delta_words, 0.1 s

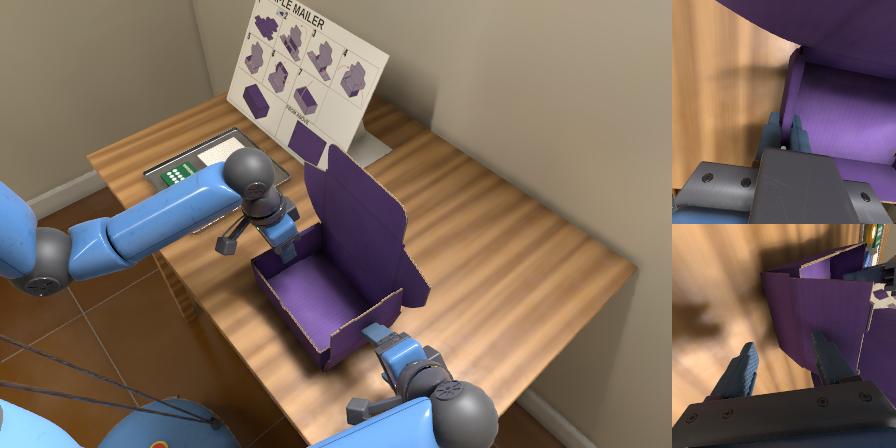R 68 686 317, -28 70 65, -42 -71 57, 66. L -96 721 534, 14 98 10, 59 0 -81, 13. Base. Camera 774, 0 77 64, 100 0 0

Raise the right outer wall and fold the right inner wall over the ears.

R left 17 down 1 away 28 tipnear 1 ccw 4 tipright 3 L right 1 tipaway 0 close 13 B500500500
